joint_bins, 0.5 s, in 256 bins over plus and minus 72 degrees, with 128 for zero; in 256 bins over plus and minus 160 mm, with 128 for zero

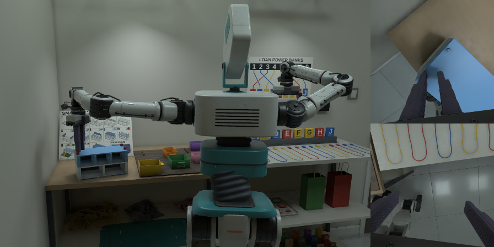R joints 129 57 -106 101 -66 103 -136, 420 -300 1138, 0 0 -100, 0 -100 0, 128. L joints 77 118 -74 82 -85 95 43, 160 712 1012, -1 0 -100, 98 -21 -1, 21. Torso joints 386. Base. Camera -1283 133 1416, 98 5 -19, 6 -100 1

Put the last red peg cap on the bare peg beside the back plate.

128 128 128 128 128 128 128 255 128 133 139 162 134 135 143 61 127 128 128 128
